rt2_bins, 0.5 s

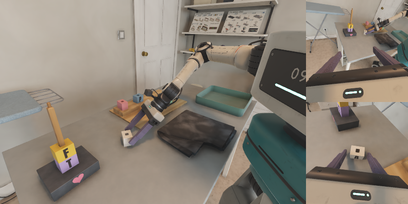R 509 -265 836, 66 25 -71, 36 -93 0, 83. L 420 324 1052, 29 -82 -50, -80 -49 33, 128. Base. Camera 404 257 1254, 1 -90 -44, -100 -2 2

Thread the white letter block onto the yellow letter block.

0 137 132 118 128 128 128 91 128 128 128 128 128 128 0 128 128 128
